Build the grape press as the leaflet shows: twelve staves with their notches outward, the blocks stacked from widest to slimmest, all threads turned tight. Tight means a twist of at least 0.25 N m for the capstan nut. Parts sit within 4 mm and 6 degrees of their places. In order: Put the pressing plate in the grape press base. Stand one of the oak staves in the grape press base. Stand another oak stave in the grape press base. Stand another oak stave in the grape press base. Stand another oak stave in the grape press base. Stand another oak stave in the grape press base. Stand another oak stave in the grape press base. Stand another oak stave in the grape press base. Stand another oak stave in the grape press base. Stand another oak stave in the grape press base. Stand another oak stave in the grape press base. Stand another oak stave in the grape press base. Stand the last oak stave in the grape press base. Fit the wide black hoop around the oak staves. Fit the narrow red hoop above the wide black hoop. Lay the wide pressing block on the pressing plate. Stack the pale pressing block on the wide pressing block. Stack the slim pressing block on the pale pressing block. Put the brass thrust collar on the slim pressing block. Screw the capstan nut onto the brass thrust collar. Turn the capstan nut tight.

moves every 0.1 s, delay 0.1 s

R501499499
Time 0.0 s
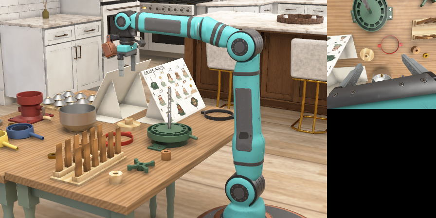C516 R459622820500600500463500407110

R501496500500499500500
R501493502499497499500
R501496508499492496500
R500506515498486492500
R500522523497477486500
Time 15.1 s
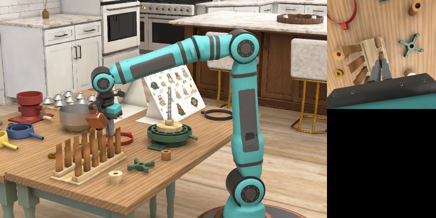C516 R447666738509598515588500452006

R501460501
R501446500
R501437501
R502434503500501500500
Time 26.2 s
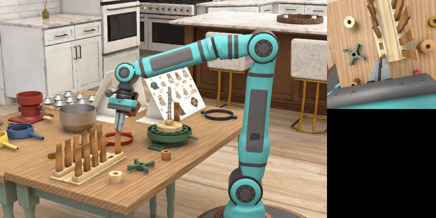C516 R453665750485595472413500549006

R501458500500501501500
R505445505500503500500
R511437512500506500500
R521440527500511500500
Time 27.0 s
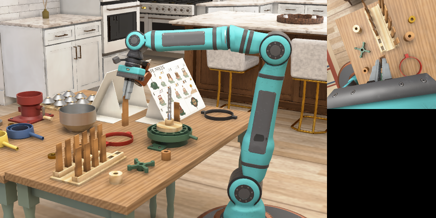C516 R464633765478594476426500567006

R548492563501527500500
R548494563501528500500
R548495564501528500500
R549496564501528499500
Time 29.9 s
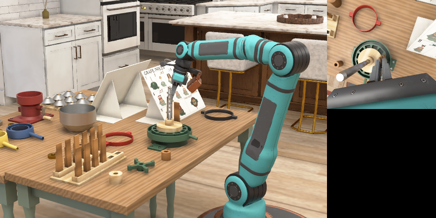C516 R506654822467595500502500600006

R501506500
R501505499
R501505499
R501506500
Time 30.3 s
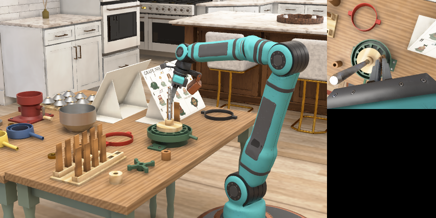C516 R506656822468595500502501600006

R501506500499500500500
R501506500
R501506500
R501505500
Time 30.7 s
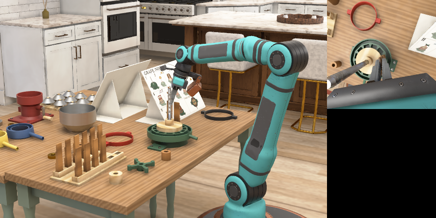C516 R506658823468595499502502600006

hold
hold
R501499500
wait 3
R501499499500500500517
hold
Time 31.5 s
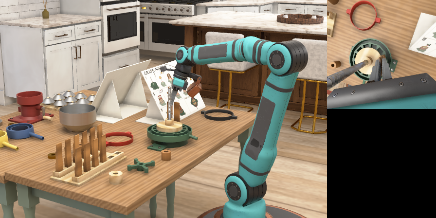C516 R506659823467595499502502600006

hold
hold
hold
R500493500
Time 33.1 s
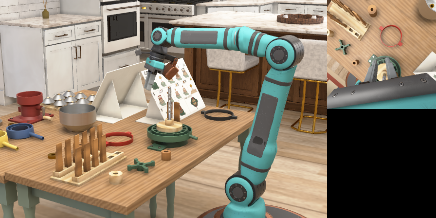C516 R476636797472595486458501591023

R443503450499475501500
R443504451499475501500
R443506451500476501500
R445513452500476501500
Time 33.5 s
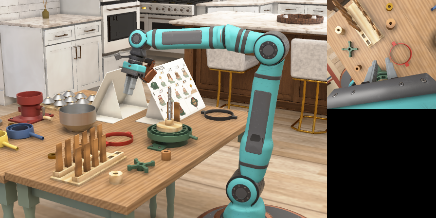C516 R456637780477595478433501574023

R447520454499477501500
R455531461499480501500
R465540469499485501500
R478542480499490501500
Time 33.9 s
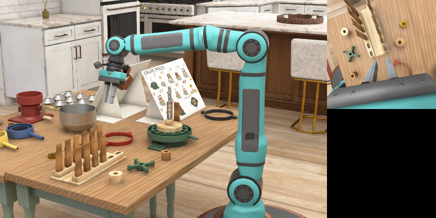C516 R438645765483595473416500554023

R489539489
R496529496500497501500
R499519499
R501510500
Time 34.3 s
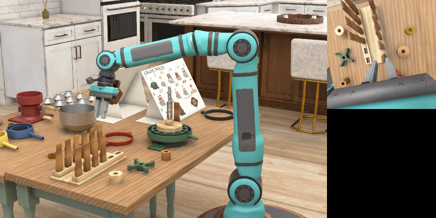C516 R433658761485595472412500548023

hold
hold
hold
hold
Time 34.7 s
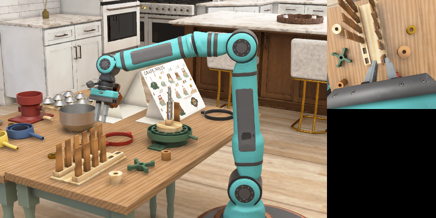C516 R433660761484595472412500548023

hold
R501503501500501500500
R500507501
R500513501499501500500
R501515501
R501513501
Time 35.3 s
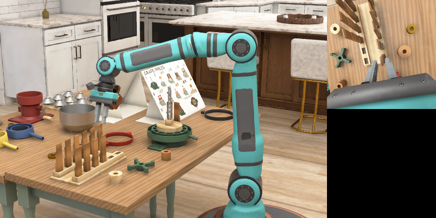C516 R433663761484595472412500548023

R501508500
R501504499
R501501499500500500477
hold
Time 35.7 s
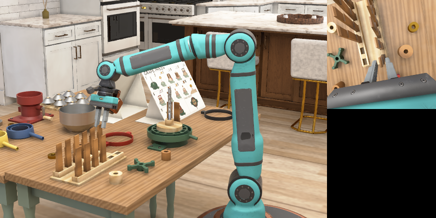C516 R433667761484594471413500549021

R501499500
hold
R501498500
R501492500
R501483500
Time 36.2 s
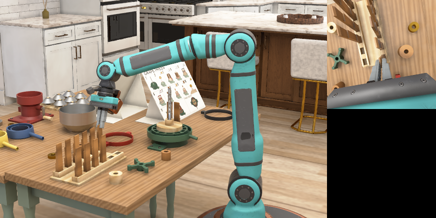C516 R433666761484594471413500549006

R501471500
R502460501
R505448504500501500500
R510440509500503500500
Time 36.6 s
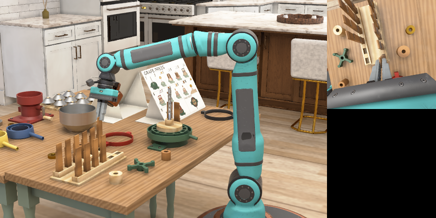C516 R433657761484594471413500549006

R522443520500505500500
R534452530500508500500
R545468541500511500500
R552480546500512499500
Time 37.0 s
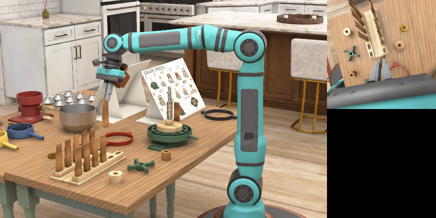C516 R441638769482594472416500555006

R556492549500513499500
R557498550500513499500
R557501551501514499500
R557502551501514499500
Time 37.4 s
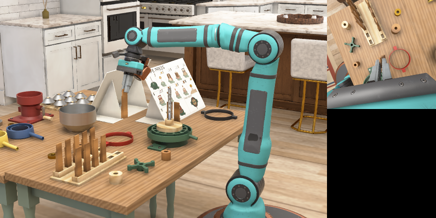C516 R463635788478594475427501569006

R557503551501514499500
R557503551500514499500
R557505550501514499500
R555509549501513499500
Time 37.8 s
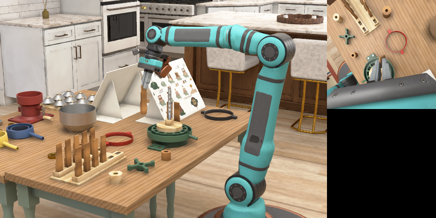C516 R483636807474594479440502580006

R548518542501511499500
R539527535501509499500
R526533522501506499500
R515533512
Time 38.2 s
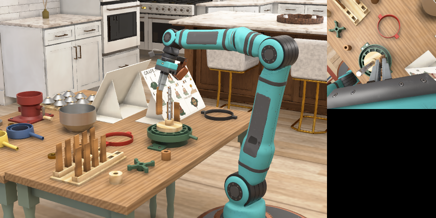C516 R496642819472594482449502586006

R506526504
R502518501500501500500
R501509500
hold
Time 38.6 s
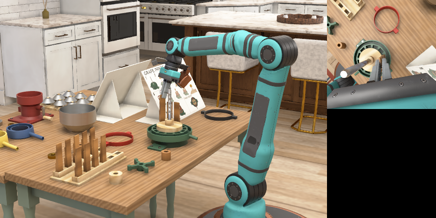C516 R498652821472595483451502587006

R501500499
hold
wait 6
R500500500
R500502500
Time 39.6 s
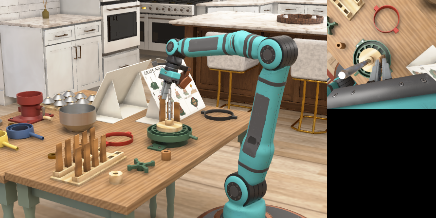C516 R498652821472595483451502587006

R500505499
R500506499
R500506499
R501506500
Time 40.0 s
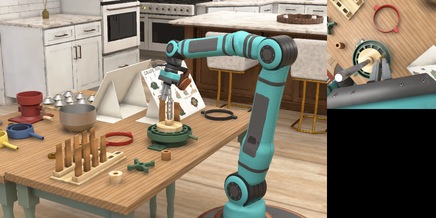C516 R498654821472595483451502587006

R501506500
R501506500
R500505500
R500505500500500500500
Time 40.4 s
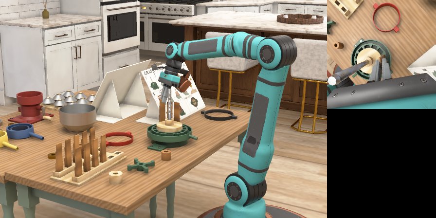C516 R498656821472594483451502587006

R500506500
R501506500
R501506500500500500500
hold
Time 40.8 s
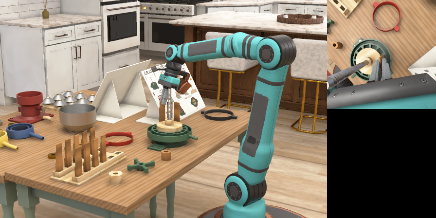C516 R498659821472594482451502587006

hold
hold
R500500499500500500517
hold
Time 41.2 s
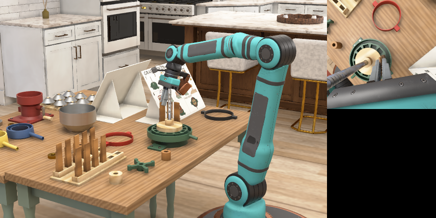C516 R498659821473594482451502587018

hold
hold
R501498500
R501492500
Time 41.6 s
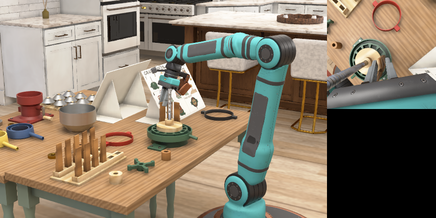C516 R498660821473594482451503587023

R500484499
R497471496500499500500
R492463490500498500500
R481462479500495500500
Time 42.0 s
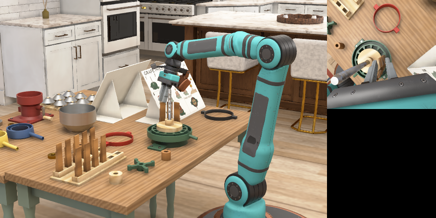C516 R497653820473595482451503587023

R468467466500493500500
R457478456500490500500
R451486450500489501500
R448493447500488501500
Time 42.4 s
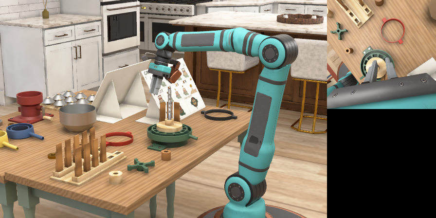C516 R485643809475595480443502582023

R448495445500488501500
R448496445500487501500
R447496445499487501500
R447496446499488502500
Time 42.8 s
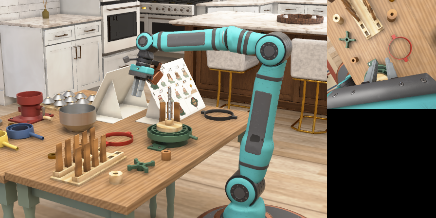C516 R467641790478595478432501573023

R447496446499488502500
R448496445500488502500
R448499445500488501500
R448505446500488501500
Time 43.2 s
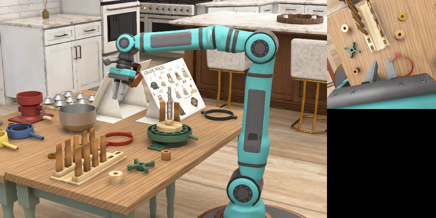C516 R448640771481595475422500562023

R450514449499488501500
R457527456499490501500
R467536466499492501500
R479540478
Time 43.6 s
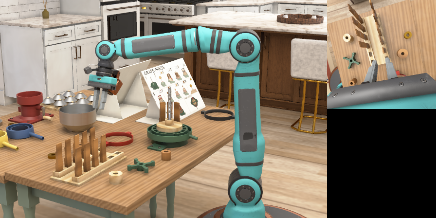C516 R431646754484595473414500551023

R489537488500497500500
R496528495
R500518499
R501510500
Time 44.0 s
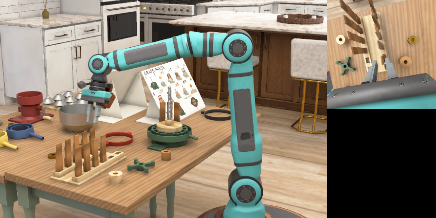C516 R427659749485595472412500548023

hold
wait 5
R502498501
hold
hold
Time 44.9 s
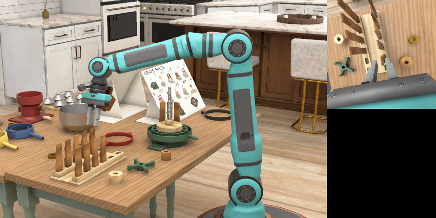C516 R427660749485595472412500548023

hold
R501503501499500501500
R501507502
R501512502499501501500
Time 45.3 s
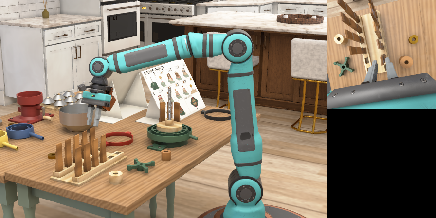C516 R427661749485595471412500548023

R501514501
R501513501
R501509500
hold
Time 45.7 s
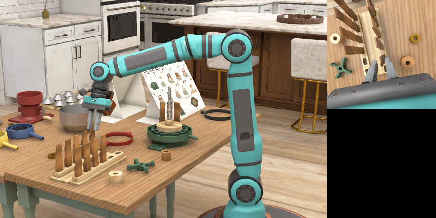C516 R427666750484594471413500548023

R502501500500500500477
hold
hold
hold
